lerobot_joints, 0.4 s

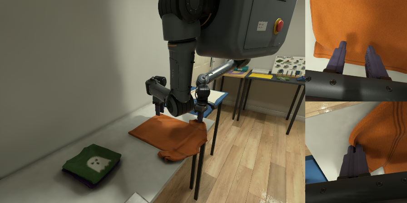R joints 38 36 -93 102 -59 -46 126, 252 -142 862, 0 0 -100, -30 95 0, 3. L joints 1 -7 -7 92 -60 -98 90, 390 93 933, -1 0 -100, -40 91 0, 39. Torso joints 715. Base. Camera -352 574 1393, 80 -46 -40, -51 -86 -3
{"right_j1.pos": 38.5, "right_j2.pos": 36.2, "right_j3.pos": -93.3, "right_j4.pos": 102.1, "right_j5.pos": -59.1, "right_j6.pos": -46.2, "right_j7.pos": 126.0, "right_grip.pos": 3, "left_j1.pos": 1.2, "left_j2.pos": -7.4, "left_j3.pos": -6.6, "left_j4.pos": 91.8, "left_j5.pos": -59.8, "left_j6.pos": -98.4, "left_j7.pos": 90.3, "left_grip.pos": 41, "t1.pos": 714.8, "forward.pos": 0.0, "left.pos": 0.0, "turn_left.pos": 0.0}

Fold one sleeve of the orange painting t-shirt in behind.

{"right_j1.pos": 38.5, "right_j2.pos": 36.2, "right_j3.pos": -93.3, "right_j4.pos": 102.1, "right_j5.pos": -59.1, "right_j6.pos": -46.2, "right_j7.pos": 126.0, "right_grip.pos": 0, "left_j1.pos": 13.0, "left_j2.pos": -6.0, "left_j3.pos": -12.9, "left_j4.pos": 77.9, "left_j5.pos": -55.4, "left_j6.pos": -93.3, "left_j7.pos": 89.8, "left_grip.pos": 37, "t1.pos": 714.8, "forward.pos": 0.0, "left.pos": 0.0, "turn_left.pos": 0.0}
